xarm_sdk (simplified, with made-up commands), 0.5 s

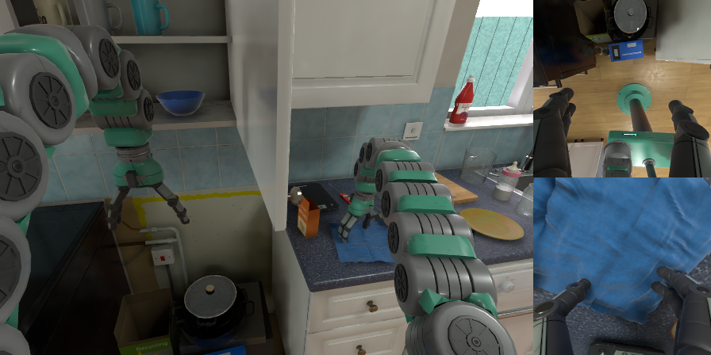R 788 -361 917, 6 4 -100, -47 88 0, 86, tips 0 -51 145, 12 55 146, -12 49 147. L 559 214 1161, 0 0 -100, 0 -100 0, 126, tips 0 75 145, 12 -74 147, -12 -74 147. Camera 41 -6 1521, 89 -6 -46, -7 -100 0
right.set_servo_cartesian([788.3, -361.3, 917.0, 179.8, 3.9, -152.1])
right.set_gripper_position(581)
right.move_thumb(0.0, -51.0, 145.4)
right.move_index(11.5, 55.2, 146.4)
right.move_middle(-11.5, 49.4, 146.7)
left.set_servo_cartesian([559.0, 213.8, 1161.4, -180.0, 0.0, 0.0])
left.set_gripper_position(850)
left.move_thumb(0.0, 75.2, 145.4)
left.move_index(11.5, -74.1, 146.5)
left.move_middle(-11.5, -74.1, 146.5)

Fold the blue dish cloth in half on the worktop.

right.set_servo_cartesian([791.3, -367.1, 915.9, 180.2, 3.9, -152.1])
right.set_gripper_position(621)
right.move_thumb(0.0, -56.2, 145.4)
right.move_index(11.5, 55.5, 146.2)
right.move_middle(-11.5, 55.1, 146.7)
left.set_servo_cartesian([559.0, 213.7, 1161.5, -180.0, 0.0, 0.0])
